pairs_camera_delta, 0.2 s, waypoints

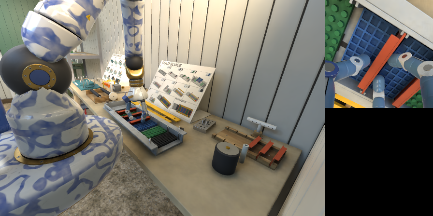R -103 48 680, 5 95 30, -63 -20 75, 30, tips 0 -23 147, 20 11 147, -20 11 147. Base. Camera 348, 4 -92 -38

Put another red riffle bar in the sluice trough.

position x=+7 y=-22 z=-11 grip=+3 thumb thumb_x=+0 thumb_y=-2 thumb_z=+0 index index_x=+1 index_y=+1 index_z=+0 middle middle_x=-1 middle_y=+1 middle_z=+0 | base forward=+0 left=+0 turn_left=+0.0
